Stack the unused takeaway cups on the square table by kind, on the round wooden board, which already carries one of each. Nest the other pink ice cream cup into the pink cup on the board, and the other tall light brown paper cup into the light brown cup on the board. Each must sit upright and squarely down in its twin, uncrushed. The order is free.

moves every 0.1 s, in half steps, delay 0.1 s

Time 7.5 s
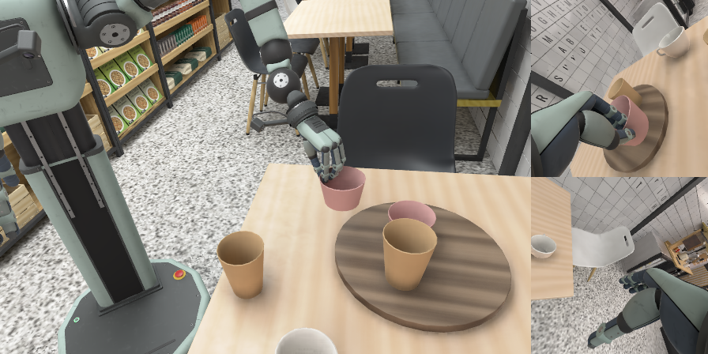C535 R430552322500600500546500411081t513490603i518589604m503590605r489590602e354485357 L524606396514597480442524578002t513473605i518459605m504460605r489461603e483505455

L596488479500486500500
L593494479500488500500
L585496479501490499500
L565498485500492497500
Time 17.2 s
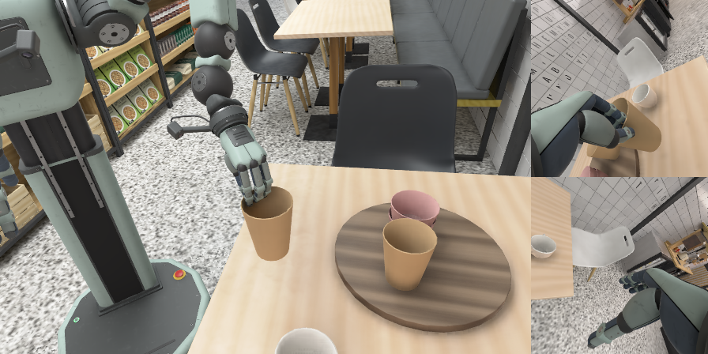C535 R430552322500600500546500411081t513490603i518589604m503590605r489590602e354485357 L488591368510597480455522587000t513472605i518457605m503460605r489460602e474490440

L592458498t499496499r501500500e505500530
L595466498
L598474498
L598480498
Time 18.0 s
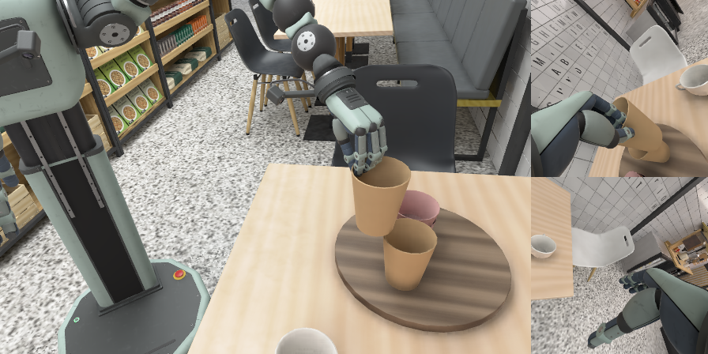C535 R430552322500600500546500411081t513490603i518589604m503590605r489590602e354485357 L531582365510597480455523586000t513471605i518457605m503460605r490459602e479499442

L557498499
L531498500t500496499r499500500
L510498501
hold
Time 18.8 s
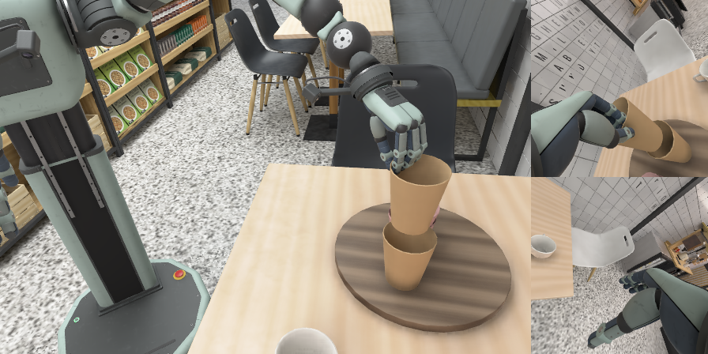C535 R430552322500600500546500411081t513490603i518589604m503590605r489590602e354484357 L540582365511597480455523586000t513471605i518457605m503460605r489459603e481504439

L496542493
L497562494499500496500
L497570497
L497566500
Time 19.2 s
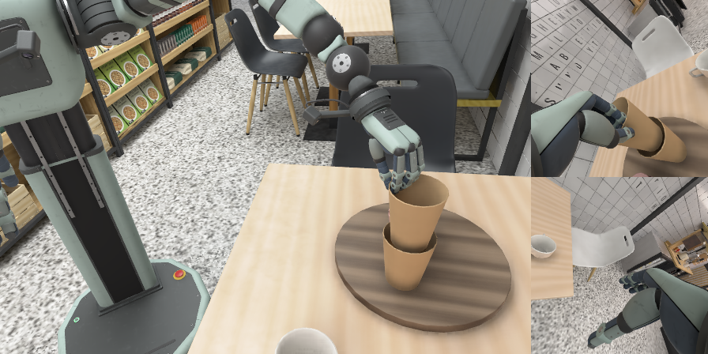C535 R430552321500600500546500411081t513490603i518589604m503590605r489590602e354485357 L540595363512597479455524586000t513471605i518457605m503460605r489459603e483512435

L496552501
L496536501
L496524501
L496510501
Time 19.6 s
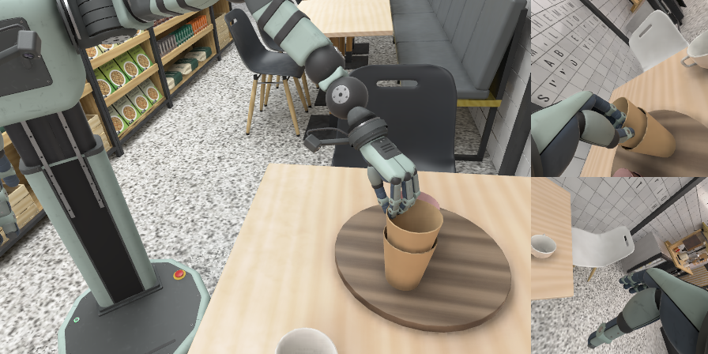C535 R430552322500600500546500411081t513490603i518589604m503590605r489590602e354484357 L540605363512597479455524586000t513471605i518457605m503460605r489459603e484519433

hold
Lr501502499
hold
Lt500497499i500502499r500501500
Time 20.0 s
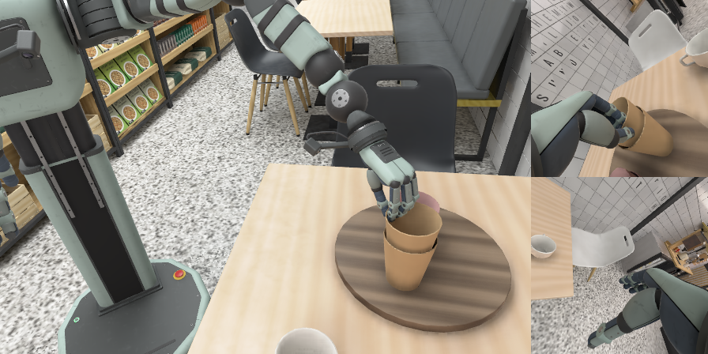C535 R430552322500600500546500411081t513490603i518589604m503590605r489590602e354484357 L540605363512597479455524586000t513471605i518457605m503460605r490459602e484519433

Lt500499500i500501500
Lt500501500i500499500r500499500
Lm500499500
Lt500501500i500499500m500498500r500498500
Lt500501500i500498500m500498500r500498500
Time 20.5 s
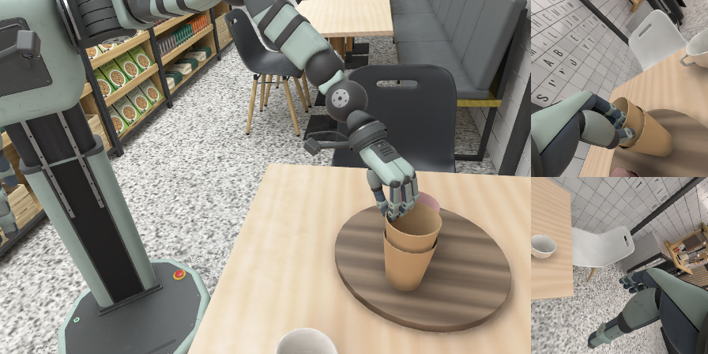C535 R430552322500600500546500411081t513490603i518589604m503590605r489590602e354485357 L540605363512597479455524586003t513473605i518456606m503459605r489458603e484519433

Lt500503500i500497500m500496500r500496500
Lt500506500i500491500m500491500r500493500
Li500491500m500489500r500489500
Lt500502500m500490501
hold
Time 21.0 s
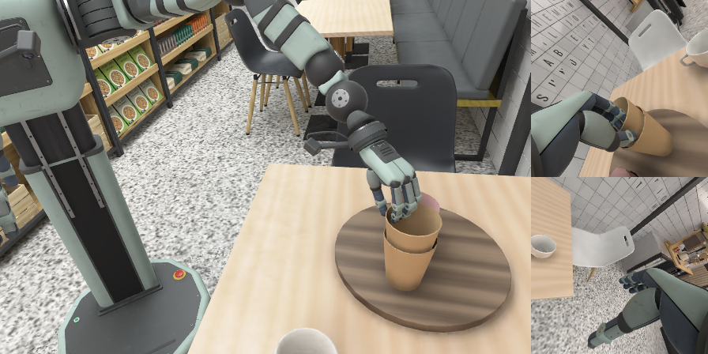C535 R430552322500600500546500411081t513490603i518589604m503590605r489590602e354484357 L540605363512597479455524586017t513478605i518447605m503449605r489449602e484519433

Lt500498500m500498500
L496494501
L493474507
L489448514
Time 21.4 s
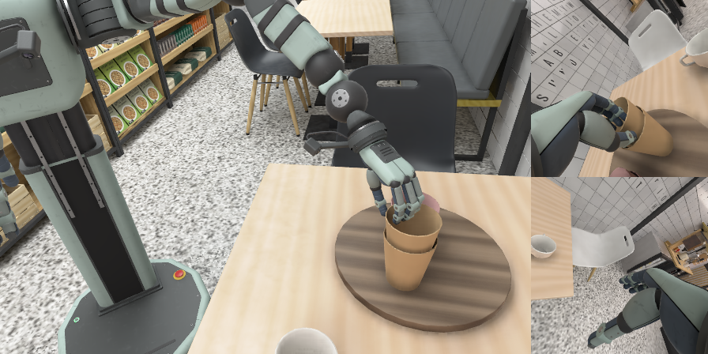C535 R430552322500600500546500411081t513490603i518589604m503590605r489590602e354484357 L539604364512597479455524586018t513477605i518446605m503446605r489445602e484517434

L482424527
L474410541e488428558
L467414554
L464430563
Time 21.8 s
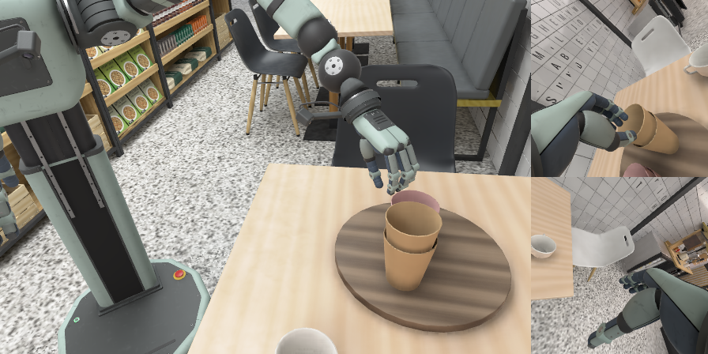C535 R430552322500600500546500411081t513490603i518589604m503590605r489590602e354484357 L536588370512597479455525586018t513476605i518446605m503446605r489445602e481502446

L468452555
L475474540
L486490520
L494496506
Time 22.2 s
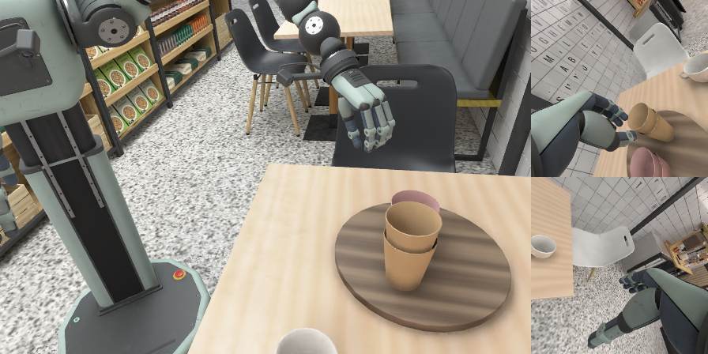C535 R430552322500600500546500411081t513490603i518589604m503590605r489590602e354485357 L530579381513597479455525586018t513476605i518446605m503446605r489445602e478495455

hold
hold
hold
hold
hold
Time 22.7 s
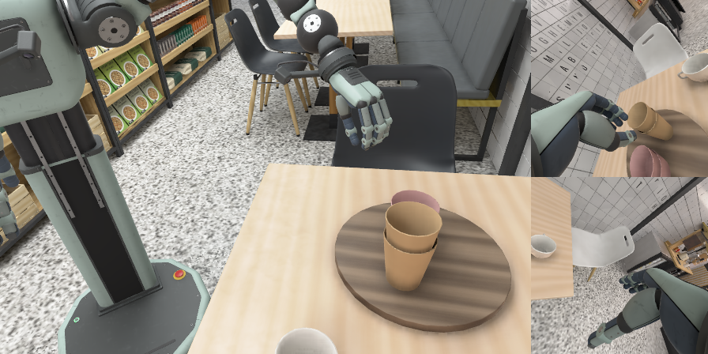C535 R430552322500600500546500411081t513490603i518589604m503590605r489590602e354485357 L530579381512597479455524586018t513476605i518446605m503446605r489445602e478494455

L499496501
hold
L496496501
hold
hold
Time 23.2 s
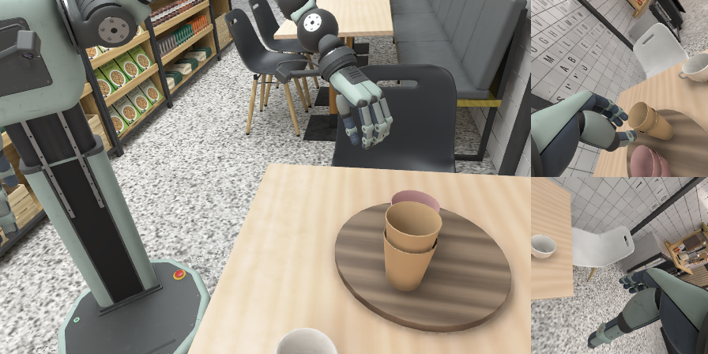C535 R430552322500600500546500411081t513490603i518589604m503590605r489590602e354485357 L530579381512597479455524586018t513476605i518446605m503446605r489445602e478494455

hold
hold
hold
hold
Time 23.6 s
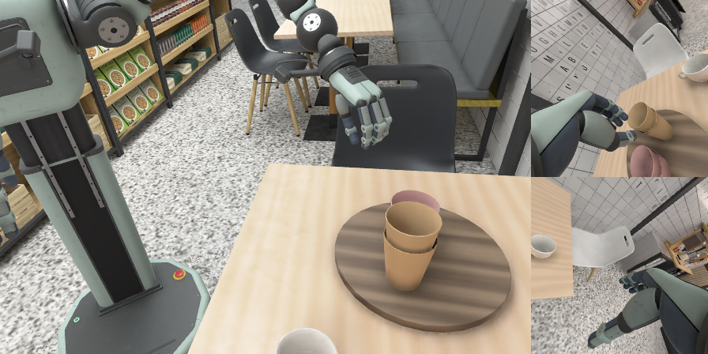C535 R430552322500600500546500411081t513490603i518589604m503590605r489590602e354485357 L530579381512597479455524586018t513476605i518446605m503446605r489445602e478494455

hold
hold
hold
hold
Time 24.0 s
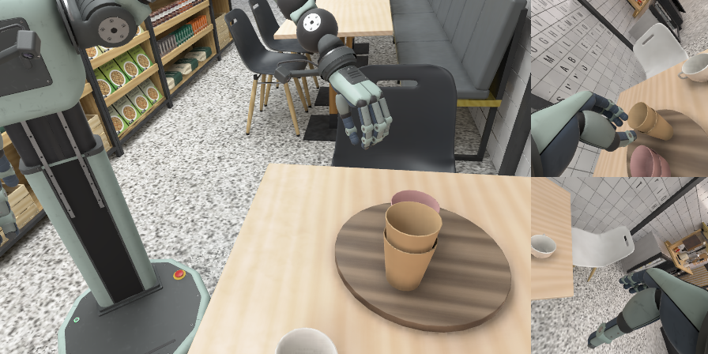C535 R430552322500600500546500411081t513490603i518589604m503590605r489590602e354485357 L530579381512597479455524586018t513476605i518446605m503446605r489445602e478494455

done
